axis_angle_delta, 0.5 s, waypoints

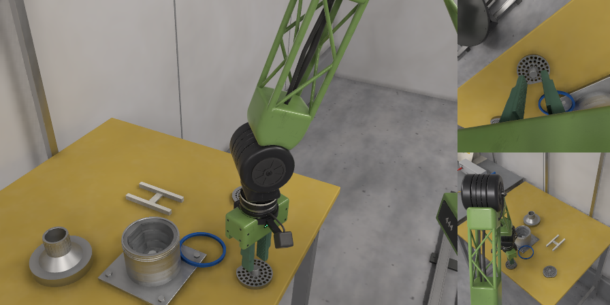R 630 98 34, 0 0 -100, 74 67 0, 28. Camera 694 715 692, -2 -83 -55, -100 2 1

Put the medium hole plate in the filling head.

position: 0.0 -0.1 -2.4
